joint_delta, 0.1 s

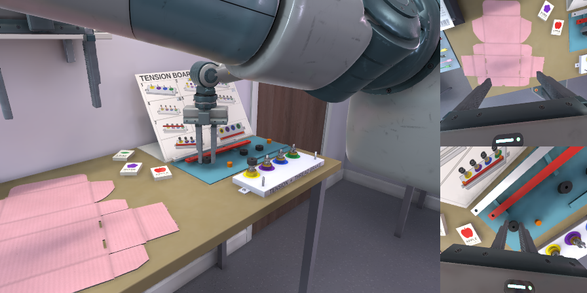R joints 84 6 -96 87 -96 83 -56, 581 77 30, 0 0 -100, -67 -74 0, 28. L joints 137 74 -122 113 106 -98 37, 471 474 270, 0 0 -100, 0 -100 0, 128. Torso joints 672. Base. Camera -106 539 380, 75 -56 -35, -60 -80 0

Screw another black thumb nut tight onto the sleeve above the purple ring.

R540531513571533522241472 L500500500501500500501500 B500500500
